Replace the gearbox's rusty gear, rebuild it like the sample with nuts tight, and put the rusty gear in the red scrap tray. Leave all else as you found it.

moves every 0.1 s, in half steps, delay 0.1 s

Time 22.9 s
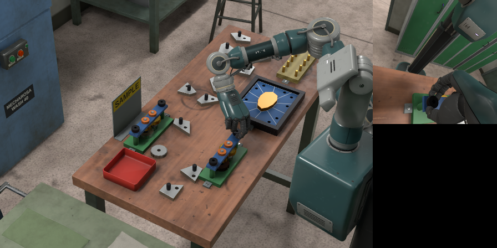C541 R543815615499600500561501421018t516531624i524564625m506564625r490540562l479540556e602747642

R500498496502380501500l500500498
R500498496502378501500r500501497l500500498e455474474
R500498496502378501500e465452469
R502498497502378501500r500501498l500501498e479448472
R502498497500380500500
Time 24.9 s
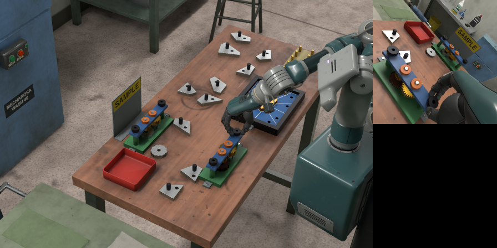C541 R544815615500600500401500514018t515531624i524563625m506564625r490543556l478542551e643748642

hold
Rt502520493i498491497m499492497
Rt501510498i499496499m500496499
R499498497500508500500t500499500i501500500m501500500
R501500498500532500500i500501500m500501500
R501500498501560498500t500499500i500502500m500502500
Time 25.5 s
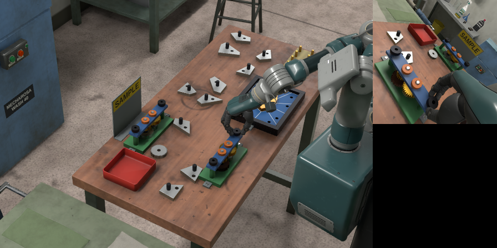C541 R543815615500600500401500514021t515529625i524564625m507565625r490543556l478542551e643748642

R499500497501588498500t500499500i499502500m500502500e438498511
R499500497501604498500t500497500i500503500m500503500
R498500496501614498500t500495500i500505500m500504500r500498503l500499501
R498498496502618497500r500498506l501498505
R498498496502620497500r500499505l500498504e361464481
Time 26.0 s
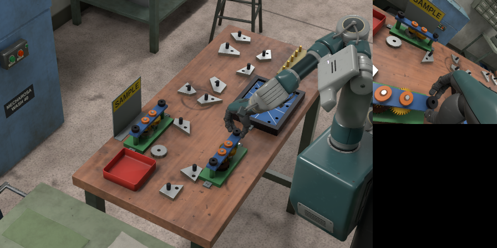C541 R543814615499600499442500582029t515525624i524569625m507570625r490541557l478541552e625746644

R499500497502622497500r500500503l501499506
R501498498502622497500r500500502e393470466
R502500497500620496500r500500502l501499503e412466461
R502498497500620496500r500500502l500500502e428454457
R502500497499620497500r500500502l500500501e445474467
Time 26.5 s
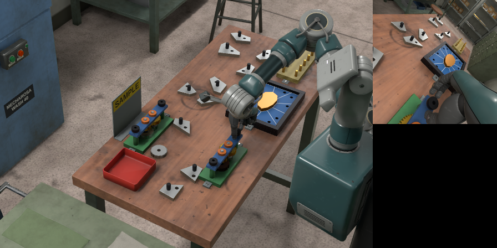C541 R543814615499600500541500591032t515523624i524571625m507570625r490541563l479539559e596738637

R499498497501620498500r500500502
R500500500501620498500r500500502
R500500500501620498500e496522507
R501500498501620498500
R502498497501620498500
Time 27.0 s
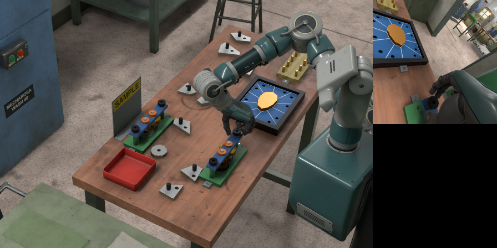C541 R543814615499600500600501499032t515523624i524571625m507570625r490541566l479539559e589738634

R502498497499618497500
R501500498500618500500
R501500498500618500500
R501498498501620498500
R501498498501618498500
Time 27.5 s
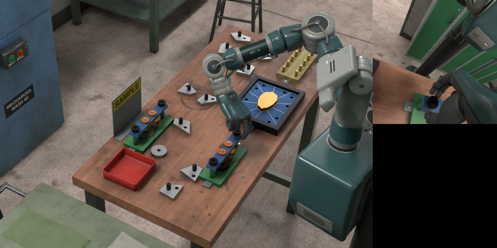C541 R543815615500600500559500419032t515523624i524571625m507570625r490541566l479539559e599742639

R502498497501618498500e604514520
R502500497500616500500t500503500i500498500m500498500
R502498497500604500500t500505500i500492500m500495500e603516508
R502498497500582500500t500505500i500495500e583518504
R500498496502524501500t500505500i500495500m500495500
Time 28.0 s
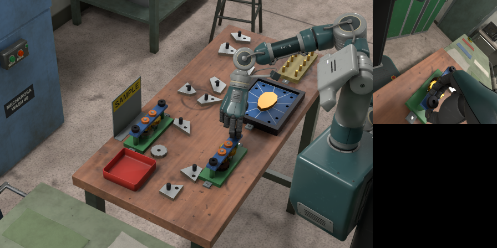C541 R544815615501600500466500406025t515527624i524566625m507567625r490541566l479539559e624744644

R499500497501464503500t500504500i499499500m500495500
R498500496502416501500t500504500m500499500
R499502497500392500500t500506498i499496499m500497498
R499500497499382502500t500514496i499492498m499493497r500500497l500500497
R499500497499380502500t501521492i499488496m499490495l501500497e398500485
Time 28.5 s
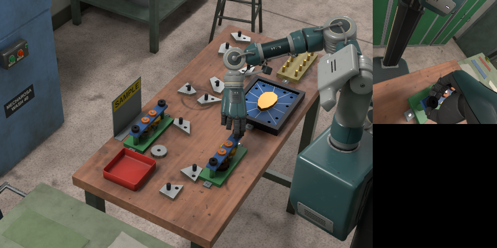C541 R543815615500600500514500401020t516530624i524564626m506565625r490541566l479539559e617747644

R500500496501378503500t501520493m499490496r500500497e403486477
R500500496502378501500t501520493i498488496m500490496r500500497l501501498
R500498496500378500500i498489497l501500498e428484473
R500498496500378500500m500491497r500500497l500500498
R500498496502378501500t500520493r500500497l500500498e455474474
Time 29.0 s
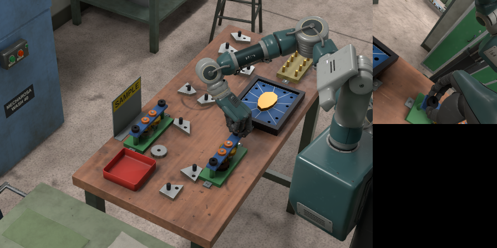C541 R543814615499600499596500472017t516531624i524563625m506564625r490540560l479540555e592744638

R500498496502378501500e467454469
R500498496500378500500r500501497l500501498e479448472
R502498497500378500500
R502500497499380502500e518472497
R502498497501380503500r499501499l500501499
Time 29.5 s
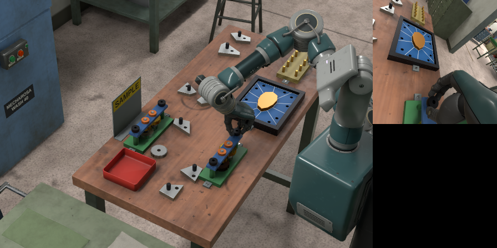C541 R543814615500600499580500560017t515531624i524563625m506564625r490541557l479541552e588736633

R502498497501378503500
R502498497499378502500
R502496497499380502500r500501499
R502496497501380503500
R502496497501380503500
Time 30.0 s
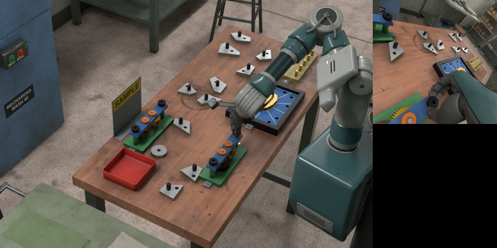C541 R543814614501600499488501599017t515531624i524563625m506564625r490542556l478542551e602733637

R503496499500380504500
R501496498498386503500
R501494498500390504500e627538503
R501494498500400504500e605542498
R501494498500412504500e583552499
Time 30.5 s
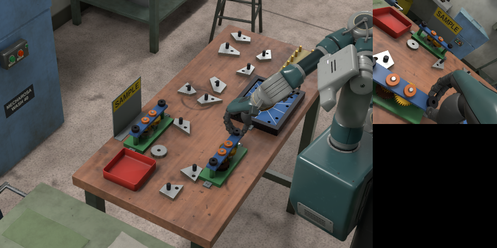C541 R543814615501600500407501537017t515531624i524563626m506564625r490543556l478542551e637743642

R500494500498438503500
R498494499499470502500
hold
hold
hold
Rt500510498i499495499m500496499
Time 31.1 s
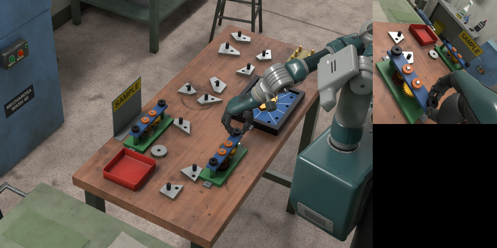C541 R544814615501600500401501510018t515531624i524563626m506564625r490543556l478542551e643748642

R499494497500506500500t500499500i500501500m500501500
R501496498500532500500
R501498498501560498500t500499500i500502500m500502500
R499500497501588498500t500499500i500502500m500502500e442498513
R499502497502604497500t500497500i500503500m500503500
R499504497501614498500t500495500i499506500m500504500r500498503l500499503
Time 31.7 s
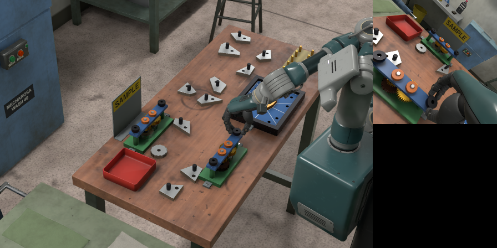C541 R543814615500600499415500553024t514528625i525566626m506567626r490543556l478542551e632747644

R498502496502618497500r500498506
R499502495502620497500i499502500r500499505l501497504e361466481
R500500496502620497500r500500503l501499504
R502500497502620497500r500500502l501499504e393472466
R502502497500622496500r500500502e409466462
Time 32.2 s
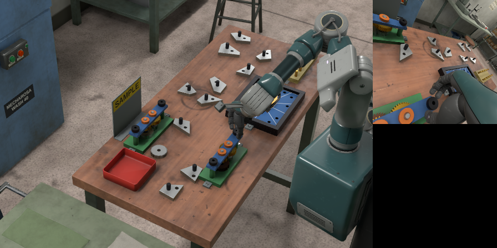C541 R543814615499600500491500600032t514523625i523571626m506570626r490541562l479539556e605741641

R502500497500622496500r500500502l500500502e425452455
R500500496499620497500r500500502e445474467
R501498498501620498500r500500502l500500501
R500500500499620497500r500500502
R500500500499620497500e496520507
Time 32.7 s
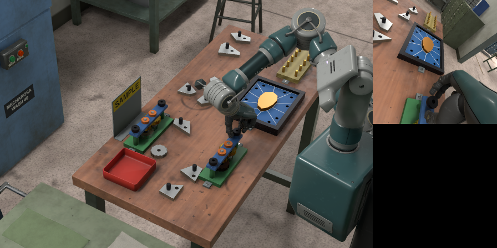C541 R543814614499600500581501558032t514523625i523570626m506570626r490541565l478539559e589735633

R501500498501618498500
R502498497501618498500
R502500497501618498500
R501500498501620498500
R501500498501620498500
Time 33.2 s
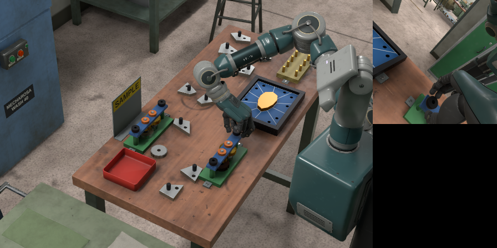C541 R543814615500600500587500450032t514523625i523570626m506570626r490541566l479539559e595741638

R501498498501618498500
R502498497500618500500
R502498497500618500500e605516521
R504498498500618500500t501503500i500496500m500497500
R502498497501604498500t501506500i500493500m500494500e602524510
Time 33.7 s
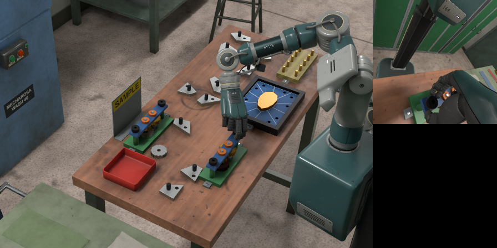C541 R543814615500600500511500401032t514523625i523570626m506570626r490541566l479539559e614743643

R500498496500582500500t500506500i500493500
R500500496502524501500t500505500i500494500m500494500
R499500497502464501500t500505500i500498500m500495500
R498502499502416501500t501506498i499494498m500496498r500500499
R498500499499392502500t501514496i499491497m500494497r500500497l501500498
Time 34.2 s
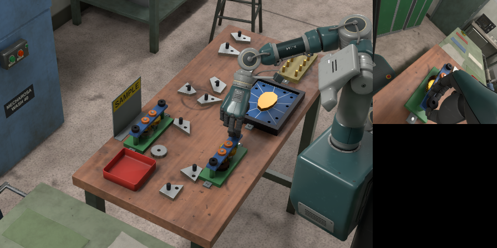C541 R543814615500600500475501403020t515529625i524564626m506564626r490541566l479539559e622746644

R499500497499382502500t501519494i498489496m500492496
R499500497499378502500t501520493i498488496m500491496r500500497l501501497
R500498496502378501500r500500497e403488477
R500498496502378501500m500491496l501500498e413478471
R500498496502380501500t500519493i498488496r500500497l500500498
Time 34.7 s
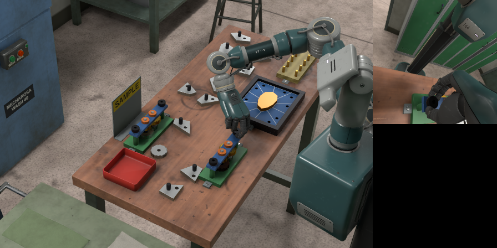C541 R543814615499600500561500421017t516531624i524563626m506563625r490541562l479540556e602747642

R501498498500380500500
R499498497500378500500r500501497l500500498e454480476
R500498496500378500500e466456471
R500498496501380503500r500501498l500501498e482444471
R500498496501380503500
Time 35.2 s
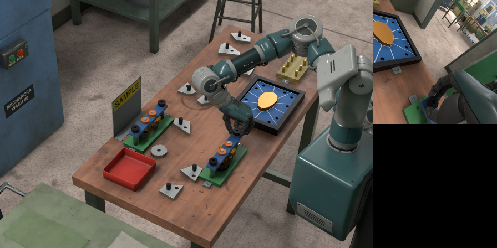C541 R543814615500600499599500513018t515530624i524563626m506563625r490541558l479540553e589741635

R502498497499380502500e516472496
R502498497499380502500r499501499l500501499
R502498497501380503500
R502496497501380503500
R502496497499380502500
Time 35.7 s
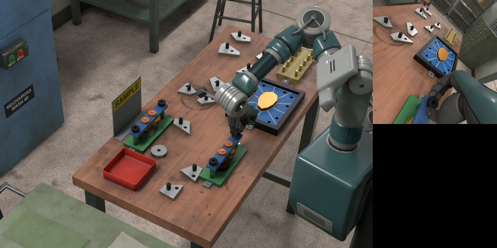C541 R543814615500600499539501592018t515530624i523563625m506563625r490542557l478541551e594733635

R502496497499380502500
R502496497498380503500
R502494497498382503500
R502494497500386504500e640538513
R502496497500392504500
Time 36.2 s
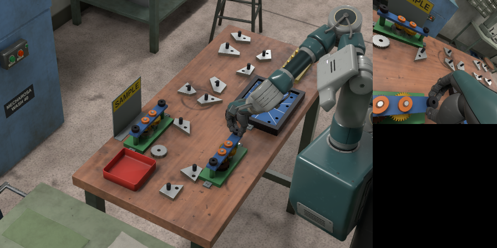C541 R543814615501600500433501574018t515530624i524563625m506563625r490542557l478541551e627739642

R500496496498400503500e604548499
R499496497498412503500e582556501
R498498499498438503500
R500498500498470503500
hold
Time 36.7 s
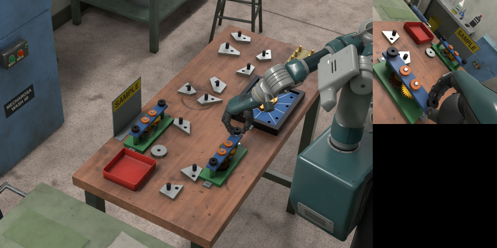C541 R544813615501600500401501514018t515530624i524563625m506563625r490542557l478541551e643748642

Rt502513496i499492497m500494498r500501499
hold
R499496497500502500500t502514496i499492498
R501486498500508500500
R502476501500518500500
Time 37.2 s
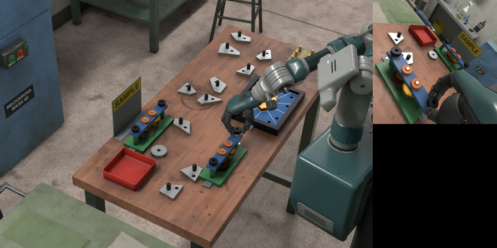C541 R544813615500600500401500510018t515530624i524563625m506563625r490543556l478541551e644748642

R505474503501538498500
R508478507501560498500
R510486510501580498500
R511492513501592498500t502516495i498491497m499493497e443466502
R513496514502598497500t502518494i498490496m499492497e424458500
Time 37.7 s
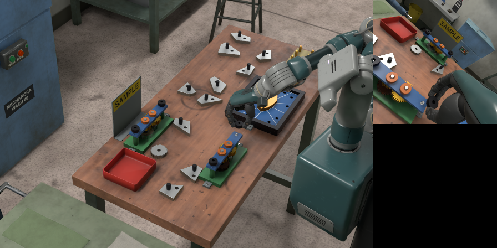C541 R545808617500600499412500548018t515530624i524563626m506563625r490543556l478541551e640745642

R513498514502600497500t502520493i498489496m500491496e414458497
R513498514502602497500e411468495
R514500515501602498500m500492497e415474491
R514500515502600497500e421482489
R514500515502600497500e430490490
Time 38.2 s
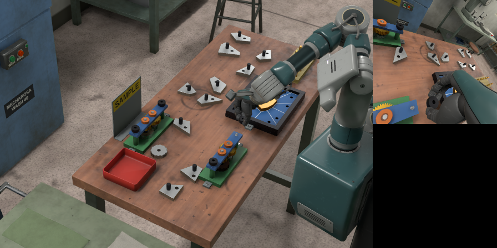C541 R548807621499600499479500598017t515530624i524562625m506563625r490543556l478541551e620736641

R514500512500600496500e438498492
R514502512499600497500e450494490
R514504512499600497500e458484485
R513506514501600498500e469490489
R513508514501600498500e480508498
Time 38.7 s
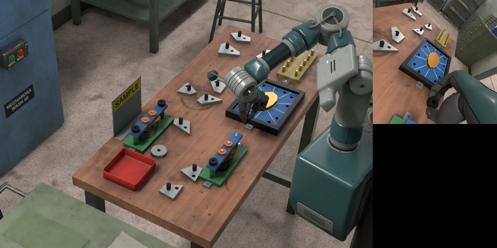C541 R552808626500600499568501573017t515530624i524562625m506563625r490543556l478541551e604733637

R514514515501600498500e492522507
R514520515501598498500e499526511
R513534514501592498500e504530514
R509560508501568498500e502544517
R507582504501540498500e496560519
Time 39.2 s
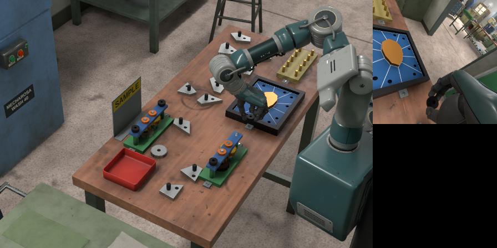C541 R555813630500600500600500506017t515530624i524562625m506563625r490543556l478541551e603737639

R504580498500516500500e492554514
R502566497t502517495e491538508
R500544496t502520493
R499530497i498489496
R501514498
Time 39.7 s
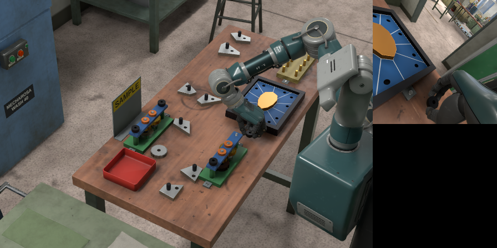C541 R556830630500600500599500487017t515530624i524562625m506563625r490543556l478541551e601748642

Rt501513497i499492498m500494498
Rt502514496i498491498
Ri498492498
R499500497t502514496m500495498
Rt501506499i500496499m500498499
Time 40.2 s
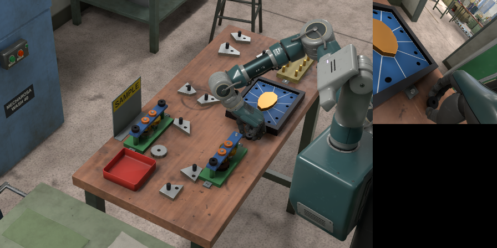C541 R556832630500600500599500488018t515530624i524562626m506563625r490543556l478541551e601749642

Rt500499500i501500500m500499500
Ri500501500m500501500
Rt500499500i500502500m500502500
Rt500499500i500503500m500503500
Rt500497500i500504500m500504500
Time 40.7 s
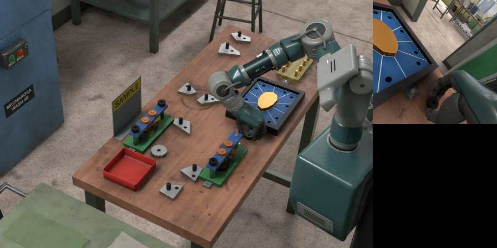C541 R556832630500600500599500488022t515528624i524564626m506565625r490543556l478541551e601749642

Rt500495500i500506500m500505500r500499502l500499503
Rt500496500r500498506
Rt500498500r500499504l501497504
Rr500497504l501499504
R499490497r500498504l501499504
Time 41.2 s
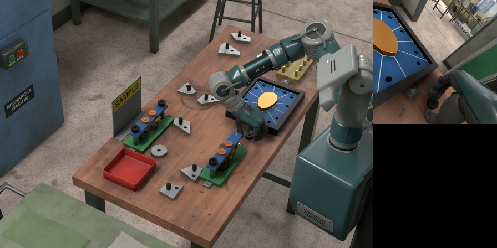C541 R556832630500600500599500488032t515523624i524570626m506570625r490541561l478539555e601749642

R499480497l500501503
R499462497500502500500l500500502
R499446495500504500500r500501501
R492428486500512500500r500501501
R484414475501522498500r500501501
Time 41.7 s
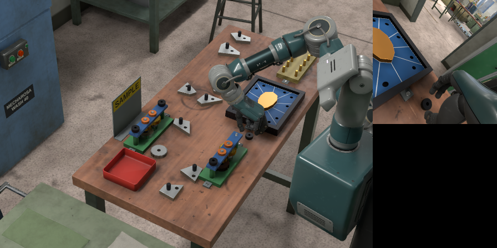C541 R555824630500600500599500486033t515523624i524571626m506570625r490540565l478539559e602746642

R470416455501540498500e490462485
R459430435501556498500r500500501
R449454420500570500500
R444474413500578500500
R441488409500584500500
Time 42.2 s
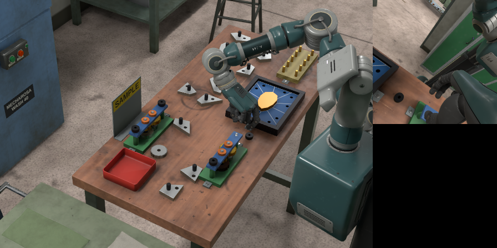C541 R546807616500600500583501445033t515523624i524571626m506570625r490540566l478539559e600738638

R441496406498586499500e484490491
R441500406498586499500
R441500406500584500500
R442502407500582500500
R445506411500580500500
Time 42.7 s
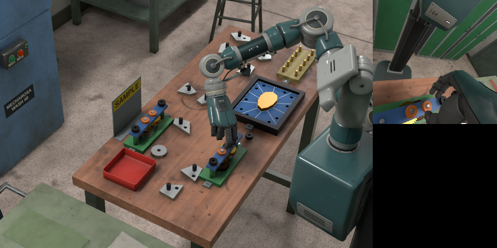C541 R531806593501600501526501403033t515523624i524571626m506570625r490540566l478539559e596735636

R458520432500562500500
R476538461499536502500t500501500i499498500
R491546483t500506500i499494500m500494500
R499538495t500510500i500494500m500490500
R500522496501500503500t500505500i500494500m500495500
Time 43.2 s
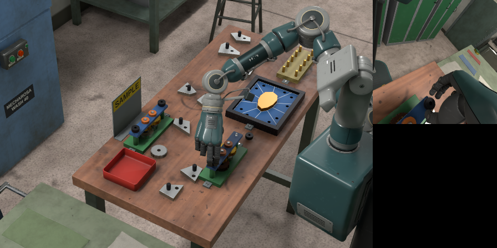C541 R524813581501600500489500401026t515526624i523567626m506567625r490540566l478539559e593734634

R502510497i500495500m500498500
Rt501513496i499493498m500495498r500500499l501500499
R501506498t503527490i498487495m500489495r500500497l501500497
Rt504536484i497483493m499485493
R501504498500492500500t504534485r500500497l501500497
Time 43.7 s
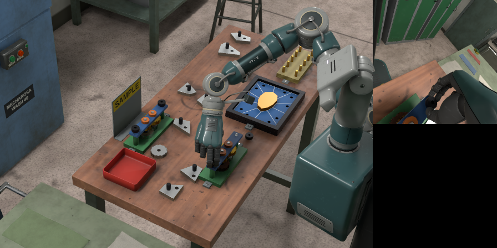C541 R524815581500600500489500401017t515530624i524563625m506563624r490540564l479539557e592735634

R499504497500466500500t504534485i497482493m500484493r500500497
R499504497500436500500l501501498
R499504497502406501500t504533485r500500497l500500498e427528474
R499504497502388501500t504531487i498483494m499485494l500500498
R499504497502380501500t504529488i498484494m499486494r500501497l500500498
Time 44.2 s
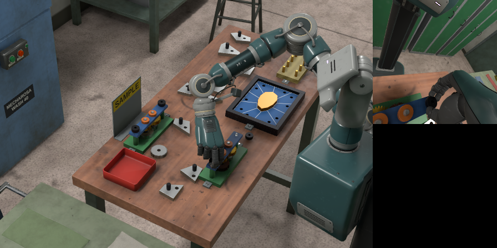C541 R524815581499600500536500407017t515531624i523563625m507563625r490540560l479539554e584739632

R501504498500380500500t503528489i498485495m499487495l500501498
R501504498500378500500t503526490i497486495m500488495r500501498e430508446
R501504498499378502500t503525490r500501499l500501499
R499504497501378503500t503524491i498487495m500489495l500501499
R499504497501378503500r499501499
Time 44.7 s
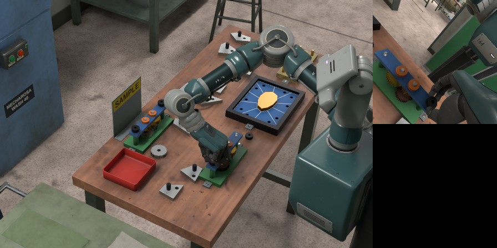C541 R524814581499600499599500483017t515531624i524563625m506563625r490541557l478541551e566742620

R499504497502378501500i498487496r499501499e475482463
R499504497502378501500t503526490i497486496m499488495r500501499l500501500
R499504497502378501500t504528489i497485495m499487495r500502499
R500504500499380502500
R501504498499380502500e522476510
